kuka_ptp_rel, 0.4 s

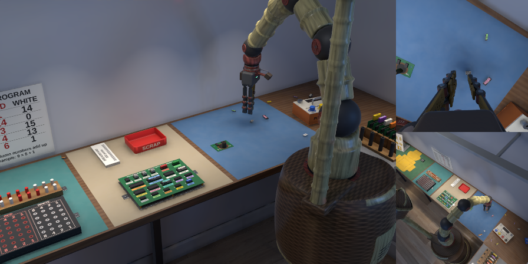R joints 26 23 30 84 1 44 -41, 578 -264 87, 0 1 -100, 25 -97 -1, 31. Torso joints 248. Base. Camera -520 1213 990, 60 -63 -49, -73 -69 -1

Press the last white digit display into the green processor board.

PTP_REL {A1 1.74, A2 3.29, A3 0.61, A4 -1.99, A5 0.12, A6 -1.72, A7 -1.19}
